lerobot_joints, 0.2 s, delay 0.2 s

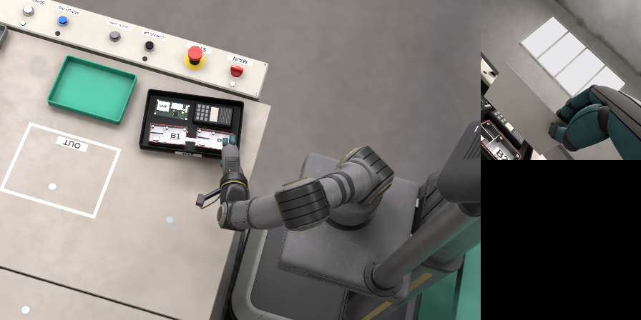R joints -57 47 -27 130 118 -63 -15, 369 -66 121, 17 -64 -75, 20 -72 66, 0, tips 14 36 102, 17 46 104, 3 45 104. Torso joints 521. Camera 303 668 1708, 1 -41 -91, -96 -26 10
{"j1.pos": -56.8, "j2.pos": 46.9, "j3.pos": -27.4, "j4.pos": 130.5, "j5.pos": 118.1, "j6.pos": -63.3, "j7.pos": -14.9, "grip.pos": 0, "thumb_x.pos": 13.6, "thumb_y.pos": 36.2, "thumb_z.pos": 101.7, "index_x.pos": 17.1, "index_y.pos": 46.0, "index_z.pos": 103.7, "middle_x.pos": 3.4, "middle_y.pos": 45.2, "middle_z.pos": 103.6, "t1.pos": 520.9}

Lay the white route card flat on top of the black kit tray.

{"j1.pos": -46.2, "j2.pos": 57.2, "j3.pos": -36.5, "j4.pos": 124.1, "j5.pos": 99.9, "j6.pos": -49.6, "j7.pos": -9.3, "grip.pos": 0, "thumb_x.pos": 13.8, "thumb_y.pos": 39.4, "thumb_z.pos": 100.5, "index_x.pos": 16.9, "index_y.pos": 42.7, "index_z.pos": 102.6, "middle_x.pos": 3.6, "middle_y.pos": 44.2, "middle_z.pos": 103.1, "t1.pos": 520.9}
